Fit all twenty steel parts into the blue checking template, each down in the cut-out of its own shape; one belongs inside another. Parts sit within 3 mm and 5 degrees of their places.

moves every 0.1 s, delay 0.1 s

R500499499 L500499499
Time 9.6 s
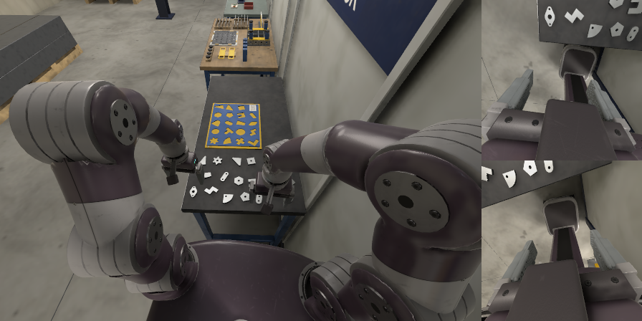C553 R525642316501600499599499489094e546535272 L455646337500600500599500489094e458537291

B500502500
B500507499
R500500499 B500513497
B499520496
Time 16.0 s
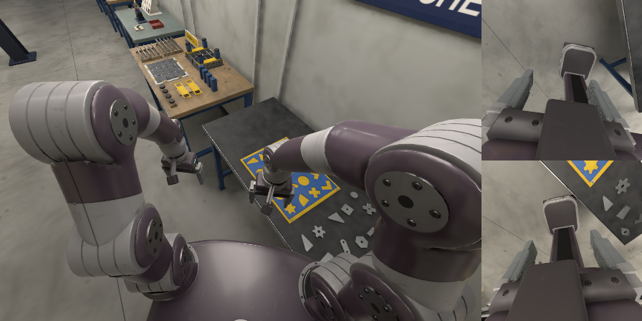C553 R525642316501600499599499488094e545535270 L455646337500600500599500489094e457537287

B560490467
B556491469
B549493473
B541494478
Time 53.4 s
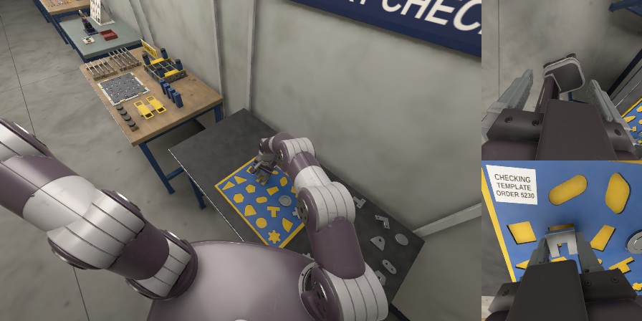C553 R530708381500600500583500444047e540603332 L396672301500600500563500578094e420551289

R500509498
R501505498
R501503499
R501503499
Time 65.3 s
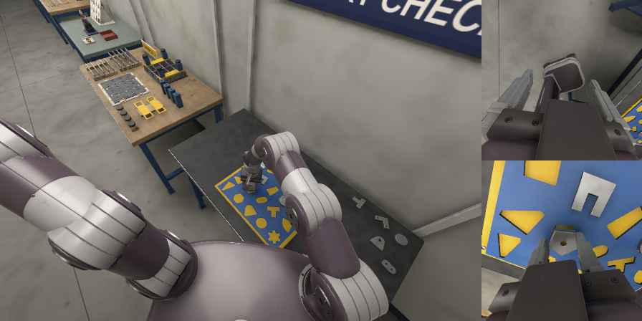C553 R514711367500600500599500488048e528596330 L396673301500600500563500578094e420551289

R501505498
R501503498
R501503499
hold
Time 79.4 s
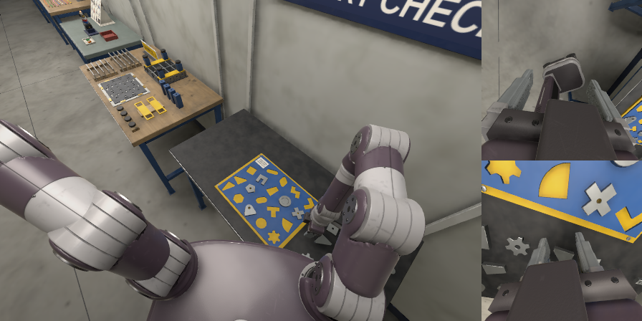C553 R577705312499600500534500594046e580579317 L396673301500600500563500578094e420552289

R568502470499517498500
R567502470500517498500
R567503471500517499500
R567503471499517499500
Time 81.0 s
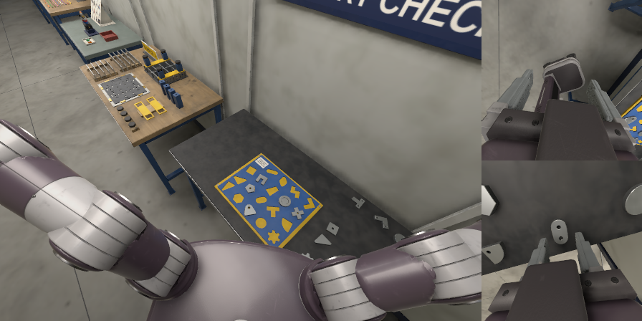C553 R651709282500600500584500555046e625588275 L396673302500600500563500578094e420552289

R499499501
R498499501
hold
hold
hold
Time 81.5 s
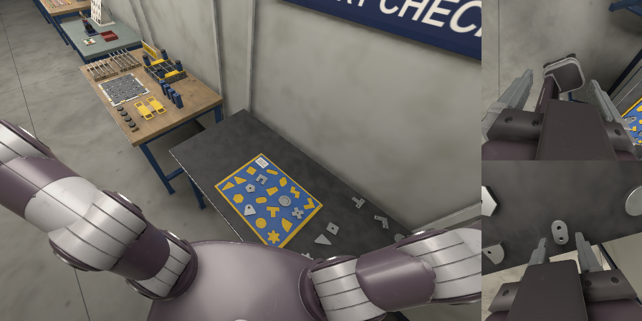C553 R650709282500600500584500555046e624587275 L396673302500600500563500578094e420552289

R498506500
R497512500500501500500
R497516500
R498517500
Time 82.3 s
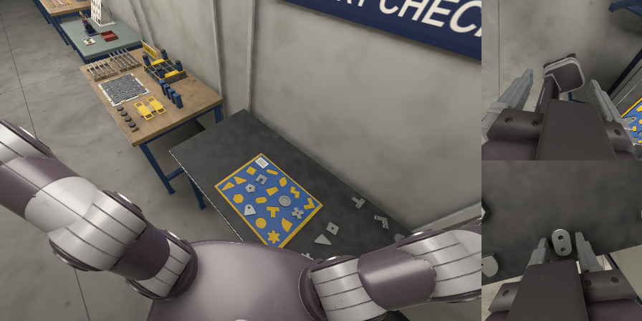C553 R649717282500600500584500554046e626595276 L396673302500600500563500578094e420552289

R499499499500500500474
hold
hold
hold
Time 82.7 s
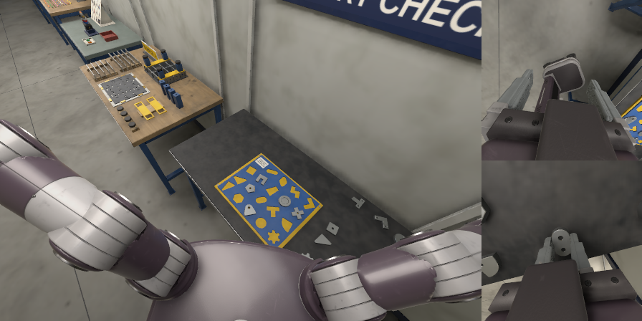C553 R649717282500600500584500554029e626595276 L396673302500600500563500578094e420552289

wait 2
R500494500
R499489500
R497482501
R493477504500499500500
R480477512500494500500
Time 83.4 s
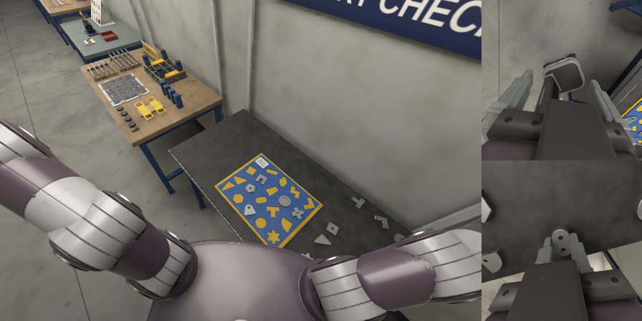C553 R649713282500600500584500554029e625591276 L396673302500600500563500578094e419552289

R465481520500490500500
R451488528500487500500
R443493532500484501500
R440496534500483501500
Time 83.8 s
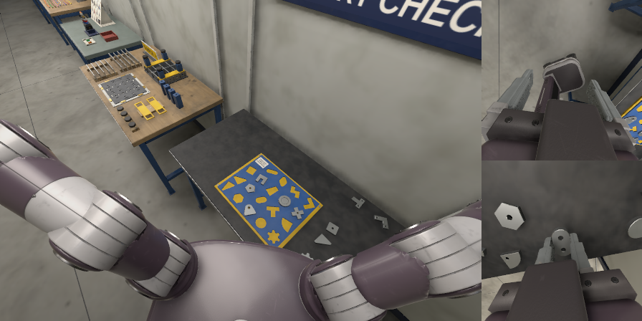C553 R636706290501600500577499564029e618581283 L396673302500600500563500578094e420552289

R439497535500483501500
R440497534500484501500e467495545 Le501500500
R440497534500484500500
R440498535500483500500
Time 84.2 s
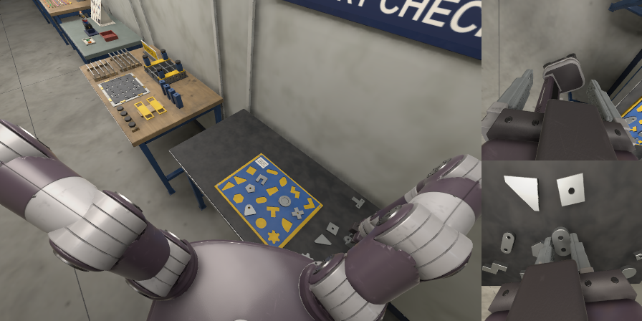C553 R611705304500600500559500581029e606578300 L396673301500600500563500578094e420552289

R440499535500483501500
R440499534500483501500
R440499534501483501500
R440500534501483502500
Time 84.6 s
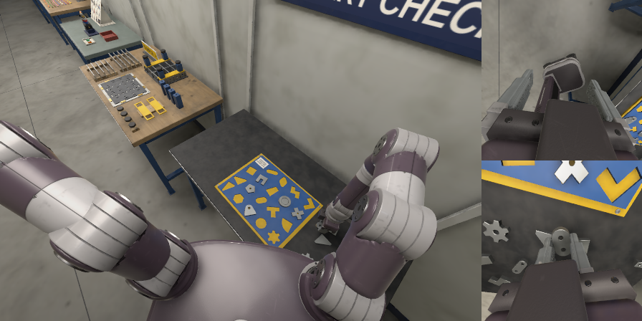C553 R585705318501600499538500593029e584578316 L396674301500600500563500578094e420553289

R440501535500483502500
R441502534500483501500
R441502533501483500500e446507507 Le499500500
R441503533501483500500
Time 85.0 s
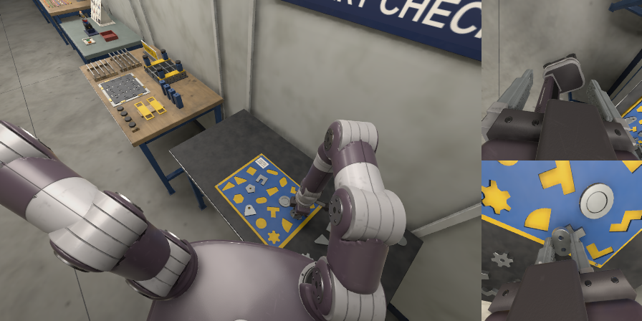C553 R560705332500600499514501599029e560579324 L396674301500600500563500578094e420553289

R440503533501483501500
R443502531500484501500
R449502528500486501500
R465501519501491501500
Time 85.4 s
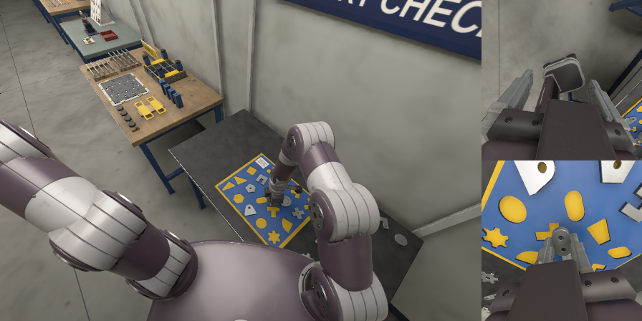C553 R536706346501600499490501599029e540582325 L396673301500600500563500578094e421552289

R481501510501495501500
R493500504
R499499500500499501500
hold
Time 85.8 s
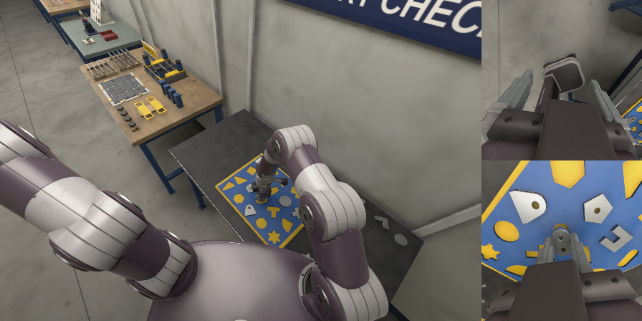C553 R526707351501600500480500598029e534585325 L396673301500600500563500578094e421552289

hold
hold
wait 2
R502499499
hold
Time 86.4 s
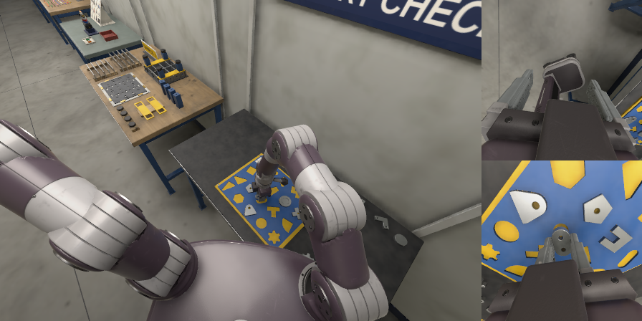C553 R526707351500600500480500598029e534585325 L396673301500600500563500578094e421552289

hold
hold
R503505499
R505512499500501500500
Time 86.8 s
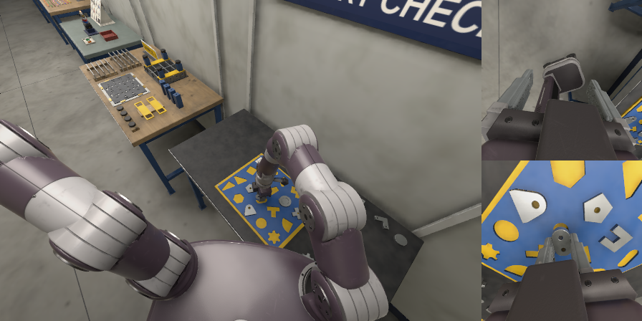C553 R526707351500600500480500598029e534585325 L396673301500600500563500578094e421552289

R505515499
R503513499
R502509499
R501505499
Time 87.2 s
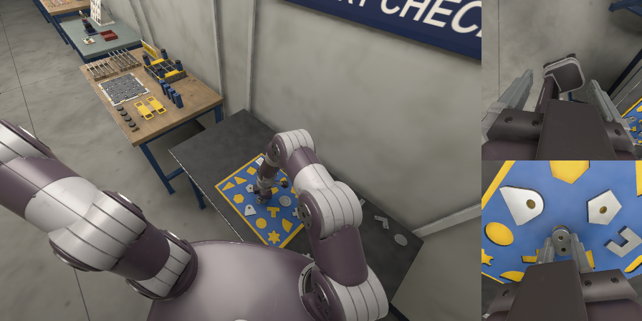C553 R527713351500600499481501598029e534590327 L396673301500600500563500578094e420552289

R501503499
R501503499
R501502499
R501501499
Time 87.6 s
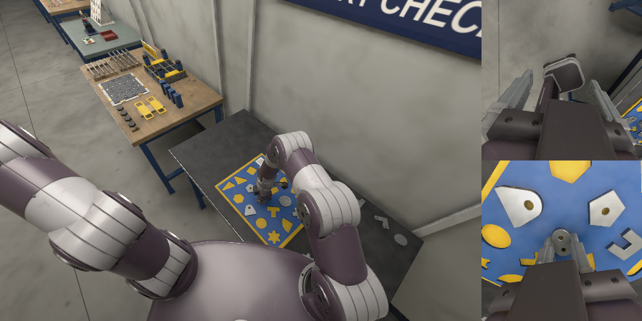C553 R528715351500600499481501598029e534592328 L396673301500600500563500578094e421552289

hold
hold
R500500499500500500510
hold
hold
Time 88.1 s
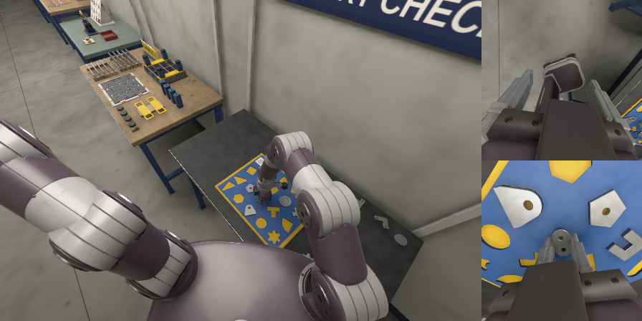C553 R527715352500600499481501598039e534593328 L396673301500600500563500578094e421552289

R501499499
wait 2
R501495499
R501491499
R503486499500502500500
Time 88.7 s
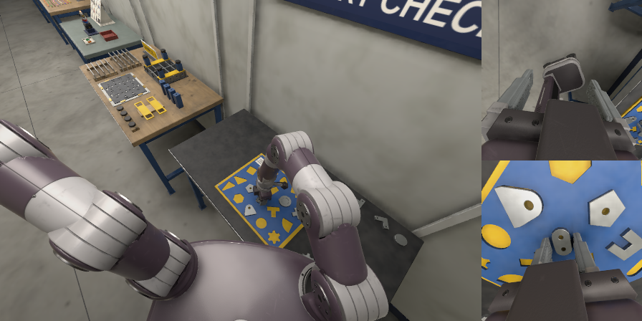C553 R527714351500600499481501598039e534593328 L396673301500600500563500578094e421552289

R509483498500505500500
R525483499500515500500
R542486498500526500527
R558490499500536500500
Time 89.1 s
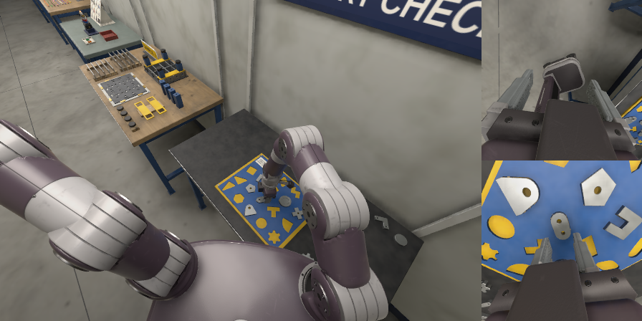C553 R535708352500600500496500600039e538586327 L397673301500600500563500578094e421552289

R568494499500542500500
R572497498500544500500
R572498498500545500500
R572498498500545499500
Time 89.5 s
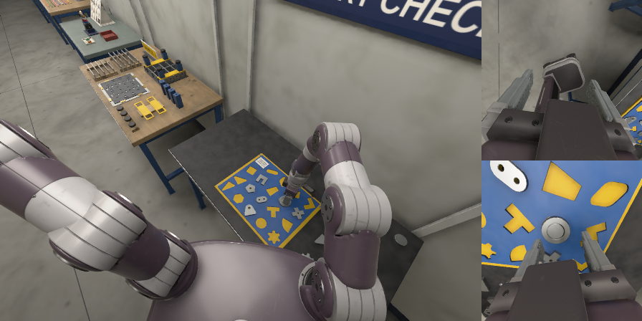C553 R562706351499600500554501584066e557583327 L396673301500600500563500578094e420552289

R573499497500545499500
R573501498500545499500
R573501498500546499500
R573502498500546499500
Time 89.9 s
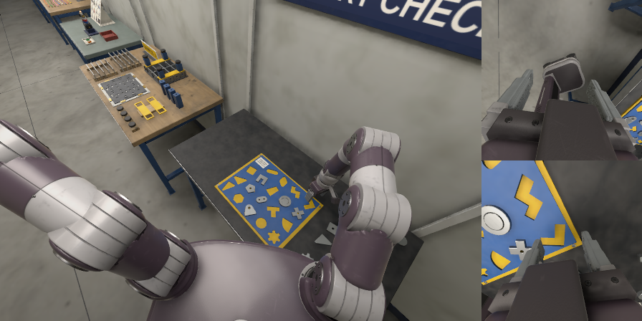C553 R592706352499600500594501533066e579585324 L396673301500600500563500578094e420552289

R573503498500545499500
R573504498500545500500
R572504498500544500500
R567505498500542499500
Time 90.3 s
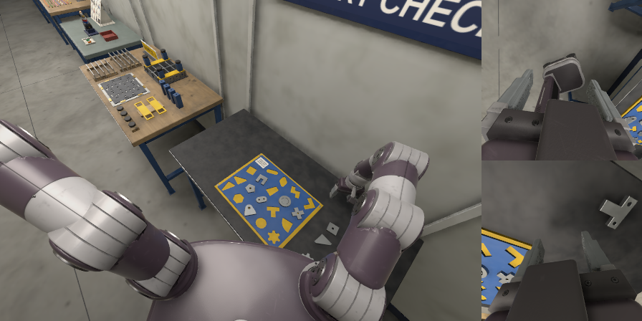C553 R622707351499600500595501468066e596593319 L396673301500600500563500578094e420552289

R560504499500538499500
R542503499500526499500
R523501499500514499500
R509500499501506498500
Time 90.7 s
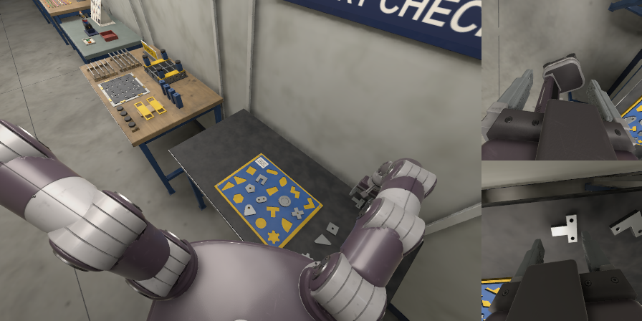C553 R643709351499600499571501429066e607605314 L396673301500600500563500578094e419552289

hold
hold
R500499500500500500500
hold
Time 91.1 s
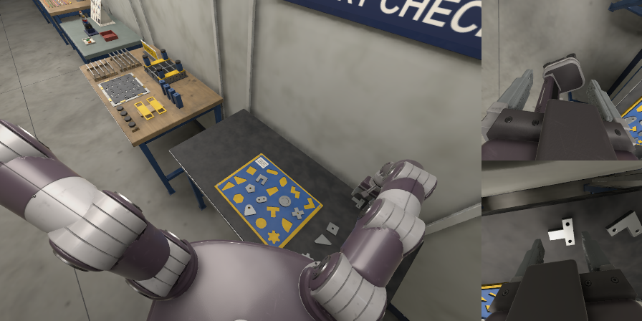C553 R644709351500600500569500427066e608606313 L396673301500600500563500578094e420552289

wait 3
R499499499
hold
R499499500
hold
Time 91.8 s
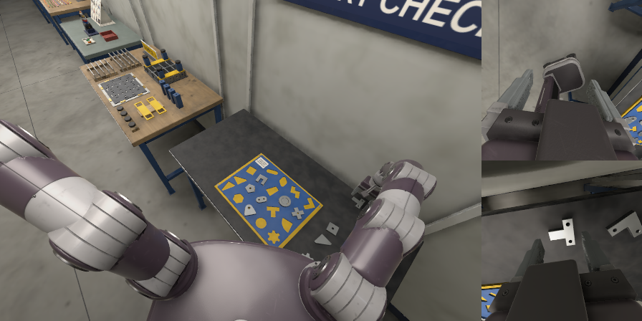C553 R644709351500600500568500427066e608606314 L396673301500600500563500578094e420552289

hold
hold
R499505498500501500500
R499512498
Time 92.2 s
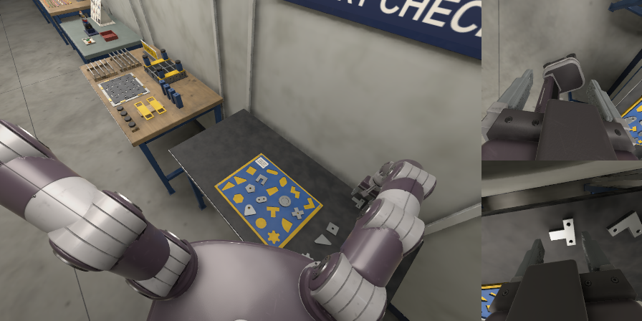C553 R644709352500600500568500427066e608606314 L396673301500600500563500578094e420552289

R499516499
R500516500
R500512499
R500507499
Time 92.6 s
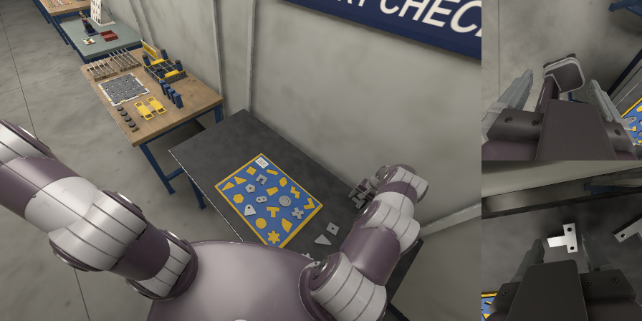C553 R644716351500600500568500427066e608612314 L396673301500600500563500578094e420552289

hold
R499500499
R500499499500501500474
R500499499
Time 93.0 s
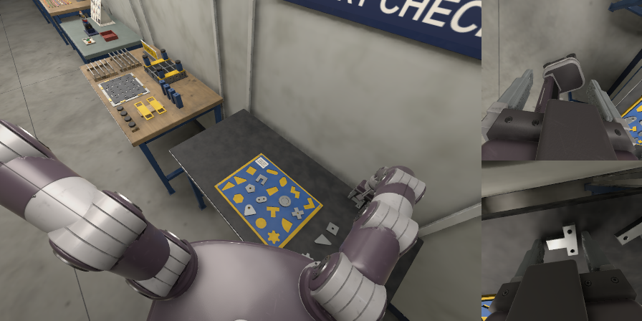C553 R644717351500600500568500426064e608614314 L396673301500600500563500578094e420552289

hold
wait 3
R500494499
R499488499
R497481499500498500500
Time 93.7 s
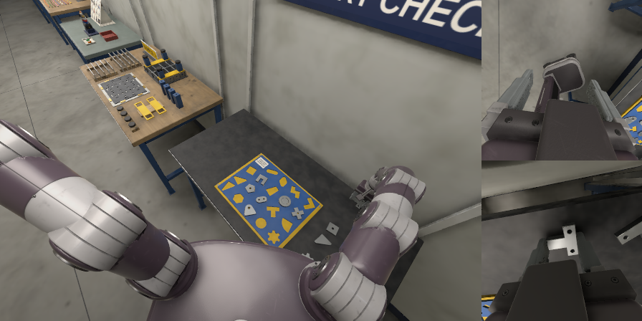C553 R644717351500600500567500426049e608614314 L396673301500600500563500578094e420552289

R492477498500495500500
R478477496500487500500
R463480495500477500500
R448486493500468500500
